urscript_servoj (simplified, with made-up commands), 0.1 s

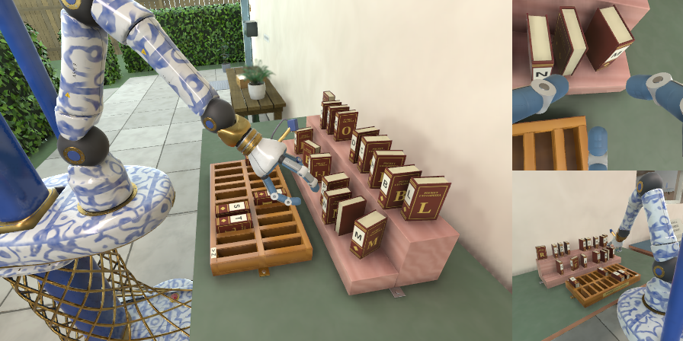R joints 4 18 -15 124 18 -12 84, 584 -198 1059, 69 -35 -63, -48 -88 -4, 53, tips 0 -35 146, 30 17 147, -29 17 147. Torso joints 579. Base. Camera 430 -666 1430, 8 83 -55, 99 -14 -7
servoj([0.0753, 0.3181, -0.2578, 2.1598, 0.3076, -0.2109, 1.4747])
rq_move(161)
set_thumb([0.000, -0.035, 0.146])
set_index([0.030, 0.017, 0.147])
set_middle([-0.029, 0.017, 0.147])
set_torso([0.579])
set_base([0.000, 0.000, 0.0000])

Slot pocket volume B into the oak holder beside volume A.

servoj([0.3787, 0.4304, -0.0113, 2.1031, -0.1488, -0.5226, 1.7061])
rq_move(160)
set_index([0.029, 0.017, 0.147])
set_torso([0.580])
set_base([0.000, 0.000, 0.0001])
